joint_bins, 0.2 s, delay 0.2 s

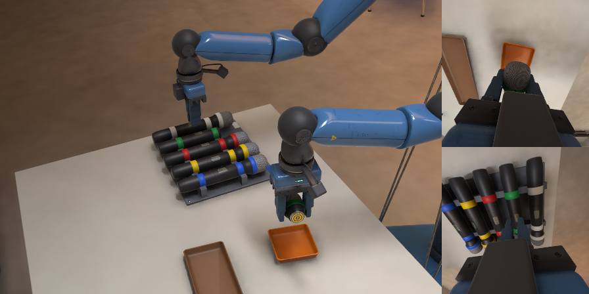R joints 22 40 61 0 -101 -13, 617 -429 111, 0 0 -100, -16 -99 0, 13. L joints -20 39 63 0 -102 -91, 621 18 119, 0 0 -100, -93 36 0, 48. Torso joints 705. Base. Camera 1148 652 916, -39 -70 -60, -85 52 -5

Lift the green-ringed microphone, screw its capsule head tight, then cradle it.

128 129 126 128 128 128 136 128 128 128 128 128 128 103 128 128 128 128
